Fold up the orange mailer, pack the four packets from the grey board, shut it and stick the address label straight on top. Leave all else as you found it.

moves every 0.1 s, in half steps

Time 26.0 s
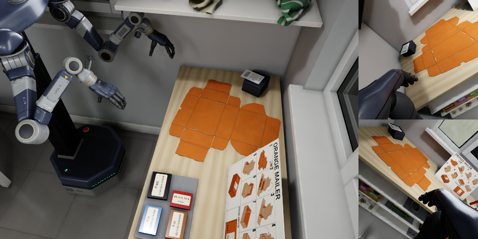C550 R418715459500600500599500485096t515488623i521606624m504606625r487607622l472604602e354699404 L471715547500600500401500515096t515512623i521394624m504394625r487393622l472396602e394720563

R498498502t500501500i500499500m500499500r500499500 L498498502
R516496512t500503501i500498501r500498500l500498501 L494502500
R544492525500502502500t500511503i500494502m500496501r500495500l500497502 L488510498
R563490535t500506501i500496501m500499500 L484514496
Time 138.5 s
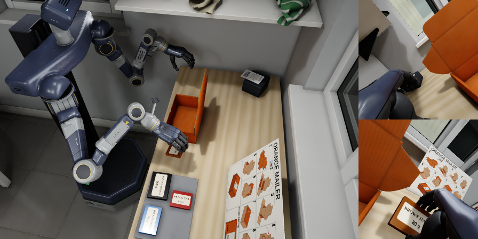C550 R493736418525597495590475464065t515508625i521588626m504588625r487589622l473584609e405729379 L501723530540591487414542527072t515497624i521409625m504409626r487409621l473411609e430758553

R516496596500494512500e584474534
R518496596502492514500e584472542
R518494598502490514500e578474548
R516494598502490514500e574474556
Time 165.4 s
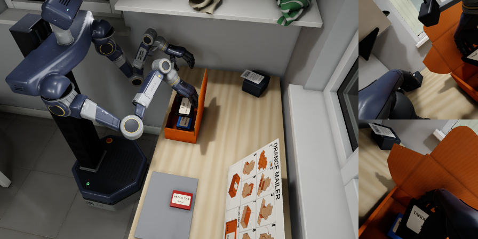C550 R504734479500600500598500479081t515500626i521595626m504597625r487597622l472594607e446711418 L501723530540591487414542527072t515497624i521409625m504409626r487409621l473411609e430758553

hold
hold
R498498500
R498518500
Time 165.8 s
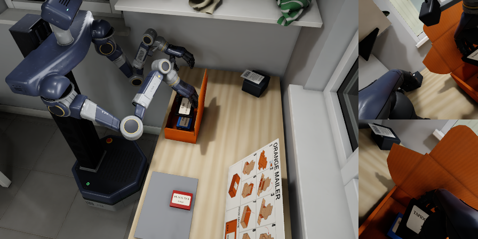C550 R504735479500600500598500479081t515500626i521595626m504597625r487597622l472594607e446711418 L501723530540591487414542527072t515497624i521409625m504409626r487409621l473411609e430758553

R498554498
R496574498
R496572498
R498558498
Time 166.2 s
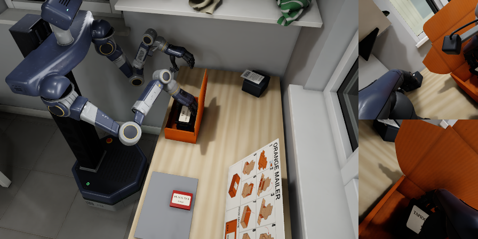C550 R504750478500600500598500479081t515500626i521595626m504597625r487597622l472594607e443719417 L501723530540591487414542527072t515497624i521409625m504409626r487409621l473411609e430758553

R498542500e492516496
R498524500
R498508498
hold
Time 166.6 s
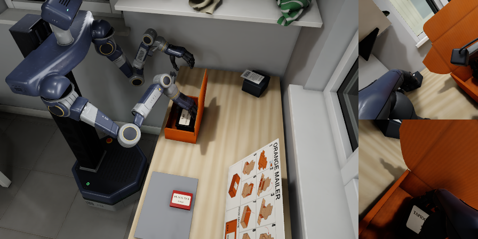C550 R504755478500600500598500479081t515500626i521595626m504597625r487597622l472594607e442722416 L501723530540591487414542527072t515497624i521409625m504409626r487409621l473411609e430758553

hold
Rt500507500i500496500m500499500r500499500
Rt501500500i500499500m500499500r500499500
Rt500499500i500502500m500502500r500502500l500501499
Rt500498500i500502500m500503500r500503500l500502499
hold
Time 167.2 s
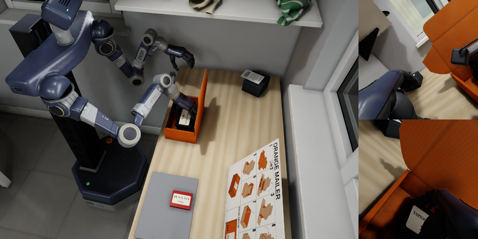C550 R504755478500600500598500479085t515498625i521598626m504598625r487598622l473593608e442722416 L501723530540591487414542527072t515497624i521409625m504409626r487409621l473411609e430758553

hold
Ri500501500m500502500r500502500l499505498
Rt500498500i500502500l499507497
Rt500494499i500505500m500504500r500504500l500507497
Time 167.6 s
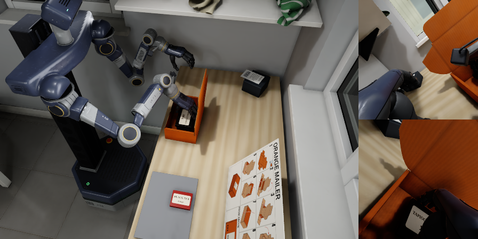C550 R504755478500600500598500479089t515496625i521599625m504601625r487601622l472598605e442722416 L501723530540591487414542527072t515497624i521409625m504409626r487409621l473411609e430758553

Rt500494499m500503500l500505497
hold
hold
Rt500499500
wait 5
R498500498
hold
hold
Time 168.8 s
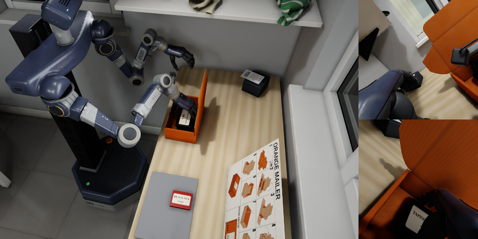C550 R504755478500600500598500479096t515490624i521603625m504603625r487604622l473599605e442722416 L501723530540591487414542527072t515497624i521409625m504409626r487409621l473411609e430758553

hold
R498482498
R498462498
R498446500
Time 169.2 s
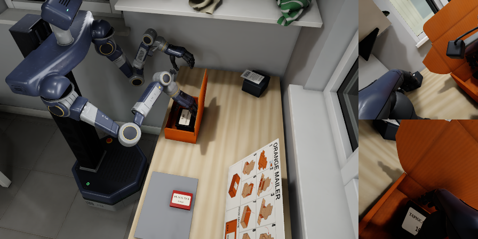C550 R504750478500600500598500479096t515490624i521603625m504603625r487604622l473599605e442720416 L501723530540591487414542527072t515497624i521409625m504409626r487409621l473411609e430758553

R498436500
R498430500e516460506
R496432494e514460500
R488458456498502496500e494488468
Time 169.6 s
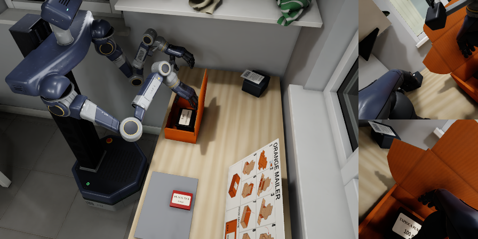C550 R504736477501600500598499479096t515490624i521603625m504603625r487604622l473599605e445713417 L501723530540591487414542527072t515497624i521409625m504409626r487409621l473411609e429758553

R480490416496502492500e472514434
R475504398496502492500e458522420
R475504398496502492500e452522422
R476502400496502492500e446522426
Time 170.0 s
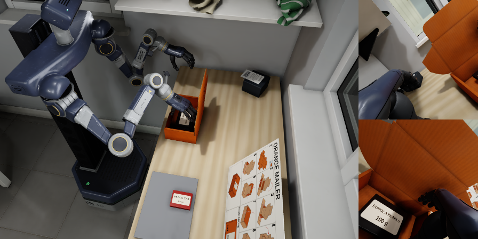C550 R499736455507600496597492477096t515490624i521603625m504603625r487604622l473599605e437717401 L501723530540591487414542527072t515497624i521409625m504409626r487409621l473411609e429758553

R475504400494502494500e440522430
R475504400494502494500e434520434
R478504402496502492500e428520438
R482504400e428518446
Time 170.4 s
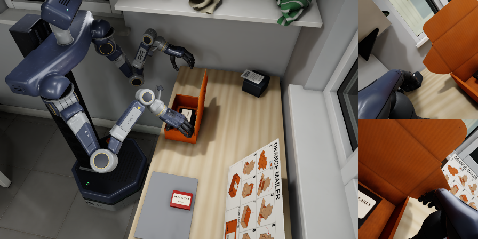C550 R495737432513599493596486476096t515490624i521603625m504603625r487604622l473599605e422721385 L501723530540591487414542527072t515497624i521409625m504409626r487409621l473411609e429758553

R488502400498500498500e430514454
R495502398500498502500e436508462
R503504398502498506500e446502470
R505504398504498508500e454498476
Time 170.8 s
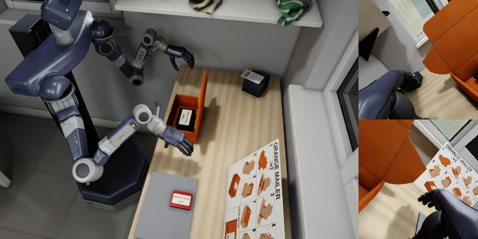C550 R494738409510599494597489477096t515490624i521603625m504603625r487604622l473599605e407724377 L501723530540591487414542527072t515497624i521409625m504409626r487409621l473411609e430758553

R506502398504496506500e460494480
R506502398504496506500e466492482
R506502398504498506500e476490484
R505504398502498506500e484486486
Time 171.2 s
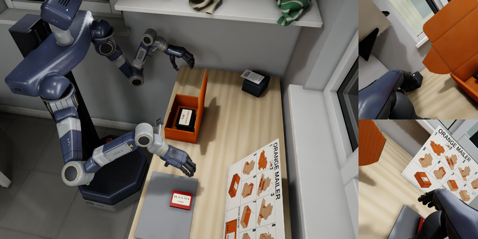C550 R496739386505600498598495480096t515490624i521603625m504603625r487604622l473599605e399722372 L501723530540591487414542527072t515497624i521409625m504409626r487409621l473411609e430758553

R503504398502498506500e490482488
R504502400504496506500
R504502406504496506500
R502500444
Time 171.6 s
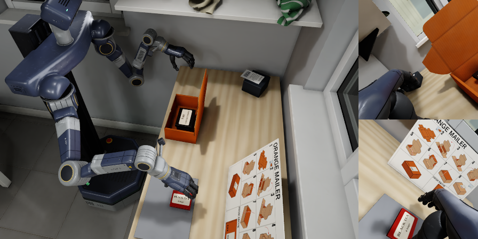C550 R497740365500600501598501482096t515490624i521603625m504603625r487604622l473599605e399718370 L501723530540591487414542527072t515497624i521409625m504409626r487409621l473411609e430758553

R500498486
hold
hold
hold
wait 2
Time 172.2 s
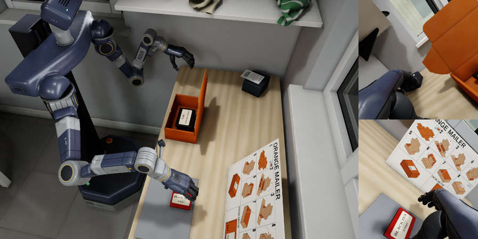C550 R497740364500600500598500482096t515490624i521603625m504603625r487604622l473599605e399717370 L501723530540591487414542527072t515497624i521409625m504409626r487409621l473411609e430758553

R500500504
hold
R498498502
hold
hold
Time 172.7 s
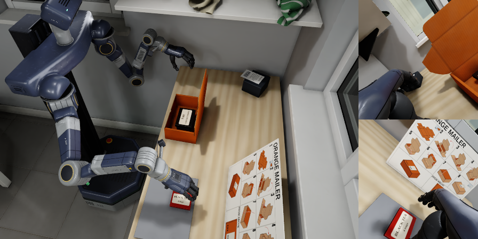C550 R497740365500600500598500482096t515490624i521603625m504603625r487604622l473599605e399717370 L501723530540591487414542527072t515497624i521409625m504409626r487409621l473411609e430758553

R500540500500504500500
R502580500500508500500
R500582500e490536514
R500562500
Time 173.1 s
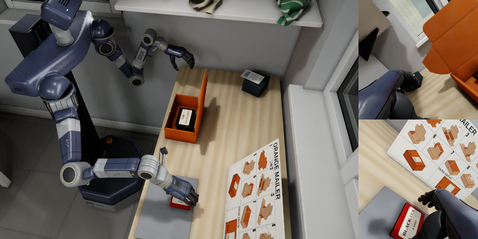C550 R498755364500600500598500479096t515490624i521603625m504603625r487604622l473599605e397724373 L501723530540591487414542527072t515497624i521409625m504409626r487409621l473411609e430758553

R498544500
R498530502
R498514502
hold
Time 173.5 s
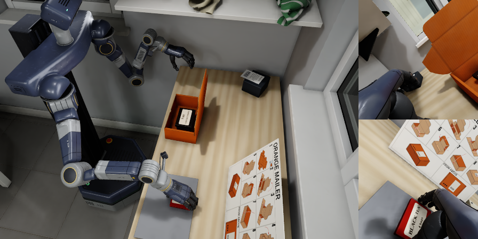C550 R498761364500600500598500479096t515490624i521603625m504603625r487604622l473599605e396727374 L501723530540591487414542527072t515497624i521409625m504409626r487409621l473411609e430758553

R498498502
Rt500502500i500498500m500497500r500498500l499502499
Rt500506502i500497501m500499500
Rt500504501i500496500m500497500r500497500l499500500
Ri500498500m500499500r500497500
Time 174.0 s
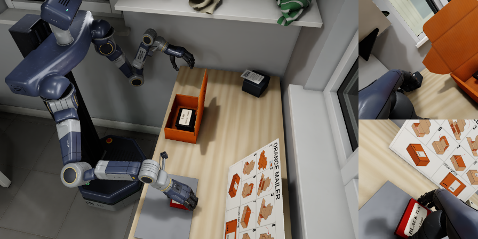C550 R497761364500600500598500479090t515495625i521599626m504601625r487601622l472598606e396727374 L501723530540591487414542527072t515497624i521409625m504409626r487409621l473411609e430758553

Rt500507501i500496500m500498500
Rt500499500i500501500
Rt500505501i500497501m500498500
Rt500510501i500493501m500495500
Rt500516502i500491501m500495500r500497500l500501500
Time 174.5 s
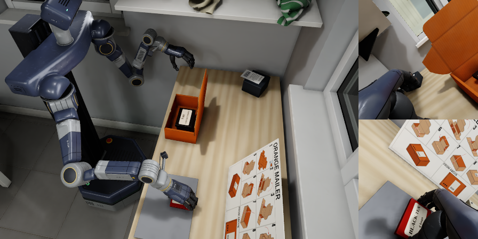C550 R497761364500600500598500479082t515500626i521596626m504598625r487599622l472597606e396727374 L501723530540591487414542527072t515497624i521409625m504409626r487409621l473411609e430758553

Rr500495500l500499501
Rt500512501i499491501m500496500r500494500l500498501
Rr500498500
Rr501498500
Rt500513501i500491501r501498500
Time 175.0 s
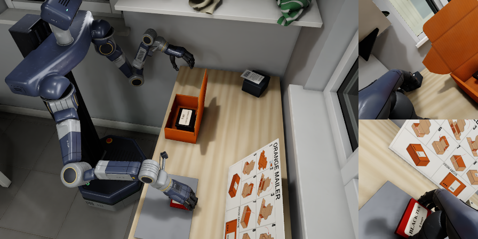C550 R497761364500600500598500479080t515501626i521595626m504597625r488597621l472594607e396727374 L501723530540591487414542527072t515497624i521409625m504409626r487409621l473411609e430758553

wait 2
R498496502
R498480502
R500460500
R500442502
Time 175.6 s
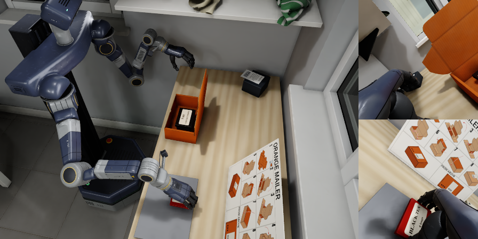C550 R498757364500600500598500479080t515501626i521595626m504596625r488597621l472594607e397726374 L501723530540591487414542527072t515497624i521409625m504409626r487409621l473411609e430758553

R498430502e510464484
R498424502e512458484
R496426508e512462488
R494450544498500496500e504486496
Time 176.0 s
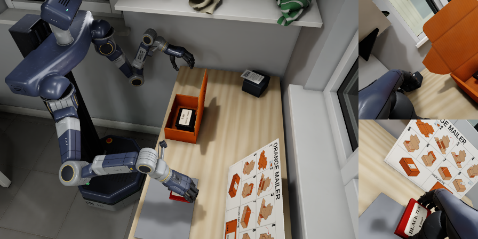C550 R497741365500600500598500479080t515501626i521595626m504596625r488597621l472594607e399717370 L501723530540591487414542527072t515497624i521409625m504409626r487409621l473411609e430758553

R492480580498502494500e498512504
R490494596498502492500e500520508
R490496598498500492500r500497501l500499500
R488494598498500492500
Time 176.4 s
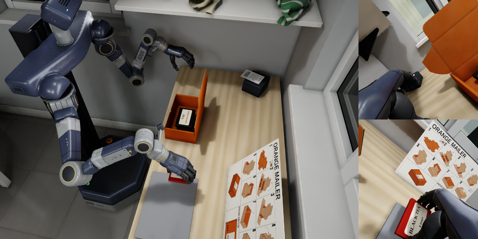C550 R496738384506600498597494478080t515501626i521595626m504596625r488597621l472594607e398721372 L501723530540591487414542527072t515497624i521409625m504409626r487409621l473411609e430758553

R488494598498502494500
R490494598498502494500r500499500e524508514
R490496598498500492500e528504514
R490496598498500492500e534504518
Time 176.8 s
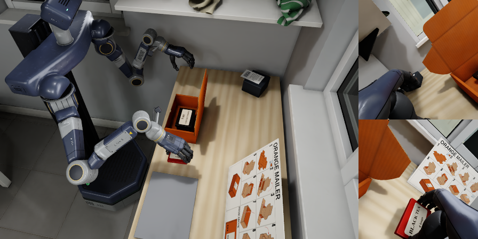C550 R494737406512599496596487477080t515501626i521595626m504596625r487597622l472593607e403723375 L501723530540591487414542527072t515497624i521409625m504409626r487409621l473411609e430758553

R492494598498500494500e546502524
R498494596e558494530
R506496594500500502500e568488536
R514496596502498506500e576480544
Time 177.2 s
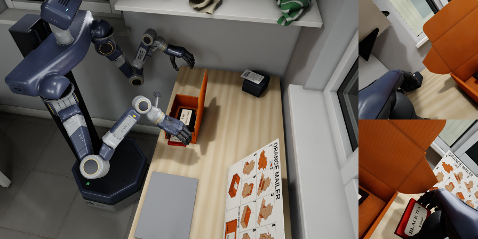C550 R494736427514599495596485477080t515501626i521595626m504596625r487597622l472593607e416723381 L501723530540591487414542527072t515497624i521409625m504409626r487409621l473411609e429758553

R516494596504498510500e576478550
R516494594504498510500e572478558
R518494594502498508500e566478562
R518494594502498508500e562478566
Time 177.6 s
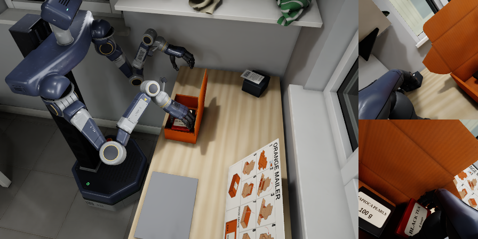C550 R499735449507600497597493478080t515501626i521595626m504596625r487597622l472593607e432717394 L501723530540591487414542527072t515497624i521409625m504409626r487409621l473411609e429758553

R516496594504498508500e556478570
R516496594504500508500e550478576
R516494586502500506500e540478570
R508496552502498504500
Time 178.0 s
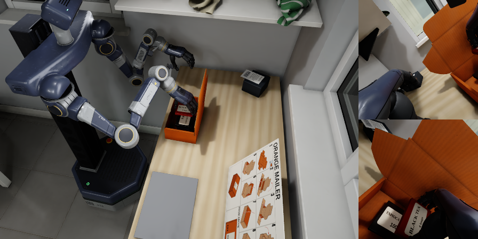C550 R503734470500600499598499478080t515501626i521595626m504596625r487597622l472593607e443712410 L501723530540591487414542527072t515497624i521409625m504409626r487409621l473411609e430758553

R500498516
Rt499513501r500498500
R498498496500500498500
hold
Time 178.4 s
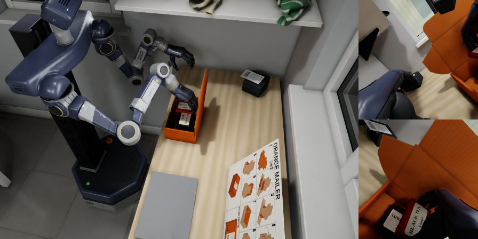C550 R503734472500600500598500479080t515501626i521595626m504596625r487597621l472593607e444712412 L501723530540591487414542527072t515497624i521409625m504409626r487409621l473411609e430758553

R498506500
R498532500
R498558498
R498562498
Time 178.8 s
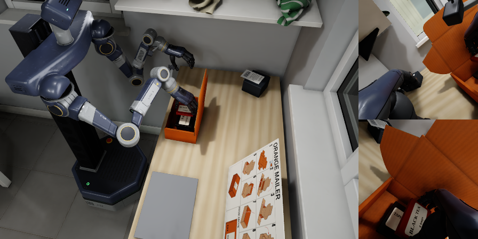C550 R503741472500600500598500479080t515501626i521595626m504596625r487597621l472593607e442716411 L501723530540591487414542527072t515497624i521409625m504409626r487409621l473411609e430758553

R498550498
R496538498
R496528498e494510496
R498512500
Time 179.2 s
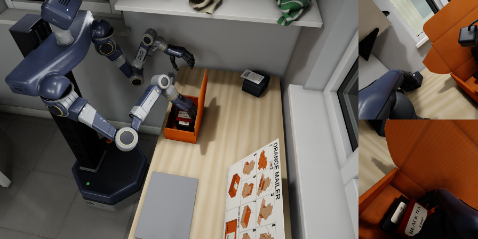C550 R503751472500600500598500479080t515501626i521595626m504596625r487597621l472593607e440721410 L501723530540591487414542527072t515497624i521409625m504409626r487409621l473411609e430758553

R498502500
hold
Rt500510501i500494501l500499501
Rt500503500i500498500m500499500r500499500l500500501
Rt500499500i500501500m500501500r500501500l500501500
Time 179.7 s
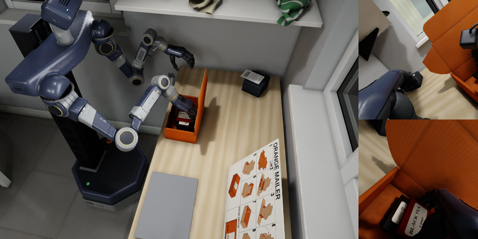C550 R503751472500600500598500479081t515500626i521595626m504596625r487597621l472594608e440721410 L501723530540591487414542527072t515497624i521409625m504409626r487409621l473411609e430758553

Rt500499500i500502500m500502500r500502500l500502499
hold
hold
Rt500498500i500502500m500503500r500503500l500504498
hold
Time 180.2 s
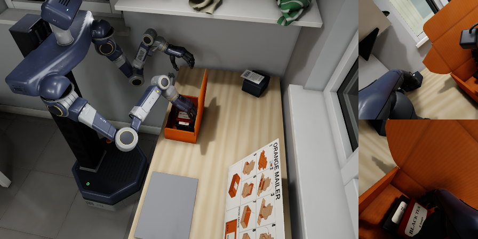C550 R503751472500600500598500479086t515498626i521598626m504599625r487599621l473593608e440721410 L501723530540591487414542527072t515497624i521409625m504409626r487409621l473411609e430758553

Rt500498500i500502500m500503500r500503500
Rt500497499i500502500m500503500r500504500l499507497
Rt500496499i500503500r500503500l500507497
Rt500495499l499507497
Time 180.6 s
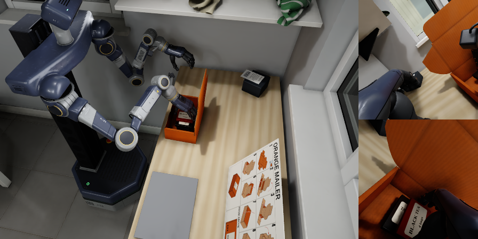C550 R503751472500600500598500479094t515494625i521602626m504603625r487604622l473600605e440721410 L501723530540591487414542527072t515497624i521409625m504409626r487409621l473411609e430758553

Rl499505498
hold
hold
Rt500499500
hold
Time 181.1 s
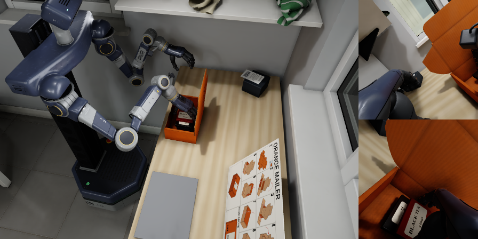C550 R503751472500600500598500479096t515491624i521601626m504603625r487604622l472603603e440721410 L501723530540591487414542527072t515497624i521409625m504409626r487409621l473411609e430758553

R498498496
hold
hold
hold
R498476500
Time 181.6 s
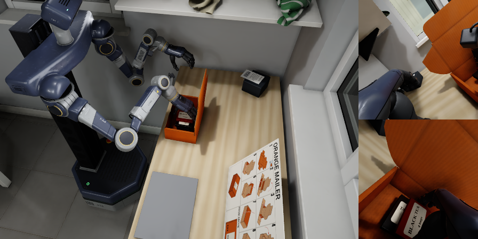C550 R503751471500600500598500479096t515490624i521601626m504603625r487604622l472603603e440721410 L501723530540591487414542527072t515497624i521409625m504409626r487409621l473411609e430758553

R498450500
R498428500
R494420498t500502501i500499500m500498500r500497500l500499501e518456504
R484438486500496500500t500506502i500501500l500498501
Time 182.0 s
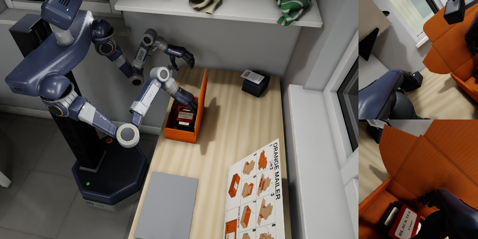C550 R503737471500600500598500479096t515491624i521600626m504603625r487603622l472603603e443714411 L501723530540591487414542527072t515497624i521409625m504409626r487409621l473411609e429758553

R474462474500492498500t500504500i500501499m500497500r500497500l500499501
R470474468500490496500i500501499m500497500r500497500l500498501
R468478466500490496500t500502499i500500499m500495500r500495500l500496502
R468476468500492498500l500499501
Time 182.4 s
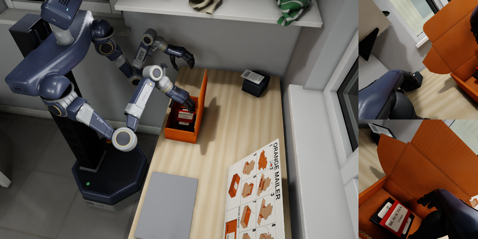C550 R497730465503600500599497486087t515495625i521596627m504599625r487599621l472600604e440713404 L501723530540591487414542527072t515497624i521409625m504409626r487409621l473411609e429758553

R468476468500490498500i500499498m500495500r500495500l500497502
R468476468500490498500t500501499i500498498m500496500l500499501
R470476468500492498500t500505500i500507498m500495500r500495500l501496502e480494464
R470474470498490496500t500504500i500506499m500499500l501495502
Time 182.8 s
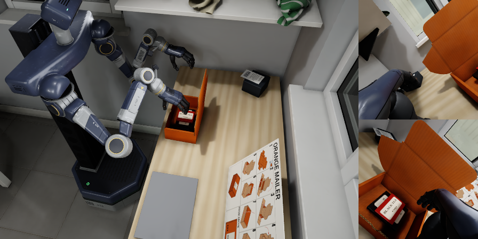C550 R490725458505600500600495493081t515498624i521595626m504593625r487594621l472597606e435713396 L501723530540591487414542527072t515497624i521409625m504409626r487409621l473411609e429758553

R468474470498490496500t500512501i500498501m500497500r500497500l500495502
R468476470500490498500t500503500i500497500m500497500r500497500l500498501
R468476468500490498500t500505500i500490500m500495500r500495500l500496502
R470476468500492498500t500502500i500492499m500495500l500495501
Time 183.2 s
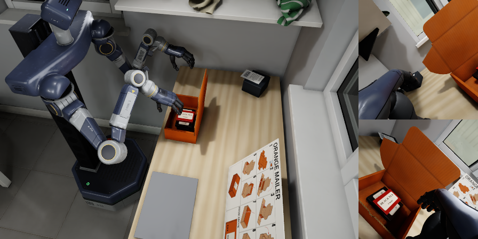C550 R483719451508600500600492501072t515505625i521595626m504590625r487589621l472593608e430713389 L501723530540591487414542527072t515497624i521409625m504409626r487409621l473411609e429758553

R472478472500492498500t500503500i500491499m500496500l500496501
R482486482t500508500i500501500m500497500l500498500
R492494494500498500500t500501500i500498500m500499500
Rt500507500i500495500m500497500
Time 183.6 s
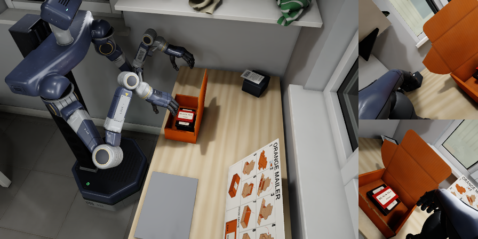C550 R480716447509600500600491505061t515511625i521589626m504586625r487587621l472588609e427714386 L501723530540591487414542527072t515497624i521409625m504409626r487409621l473411609e429758553

Rt500497500i500497500m499500500
Rm500501500
Rm500501500
R512482502498502496500t500500499i500498500m500499500r500498500l500498500 L506496498494498504500t500498500i499502500m500501500r500502500l499498500
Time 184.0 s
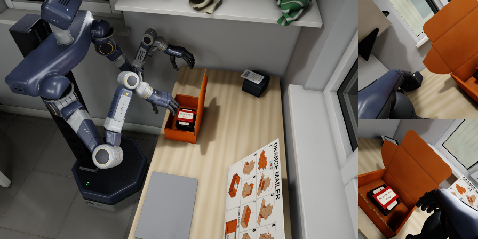C550 R480716447509600500600491505062t515509625i521586626m504586625r487587621l472588609e427714386 L501723530540591487414542527072t515497624i521409625m504409626r487409621l473411609e429758553

R536452504498504490500t500501500i500498500m500498500 L522492492482496510500t501492500i499505500m500502499
R554432504498506488500i500501500m500499500r500496500l500497500e532444514 L532488490474494514500t500498500i500502500m500501500r500504500l499500500
R558426504496508486500t501508500i500497500m500497500 L534488490470494514500t501489500i500507500m500504500
R556424504496508486500t500503500m500497500r500497500l500497500 L532488488470494514500t500499500i500502500r500504500l500503501
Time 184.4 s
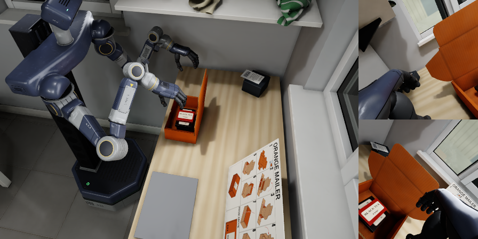C550 R491703448517599497599483500058t515511625i521585626m504584625r487583621l472585609e434703389 L508721527532591472409537517065t515492625i521413625m504411625r487412621l472410609e436754553

R556424504496506486500t500503500i500496500m500496500r500497500 L532488490472494514500t500494500i500504500m500502500
R558430508498510484500t500502500i500495500m500495500r500496500l500496500 L532488488472494514500t500488499i500508500m500505500r500504500l500504500
R562438514500516482500t500507500i500497500m500498500 L534490488472492514500t500499500i500501500m500501500
R568446520502520480500t501516498i500493499m500497499r500495500l500496500e526458540 L534490488472492514500t500493499i500505500m500504500r500504500l500503499e514492496
